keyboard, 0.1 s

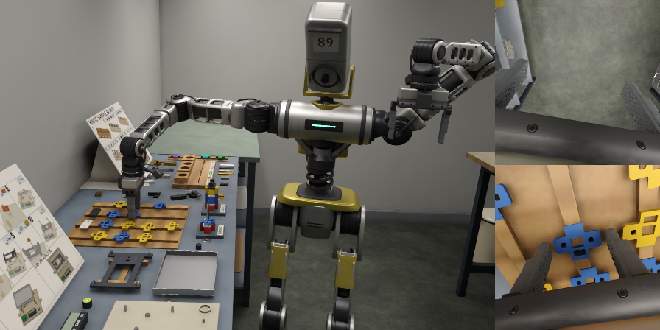R -341 569 1320, 0 100 0, 1 0 -100, 64. L 437 243 1101, 0 100 0, 98 0 -21, 110. Base. Camera 595, 1 29 96, 100 -4 0

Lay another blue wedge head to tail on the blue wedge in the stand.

R> f1
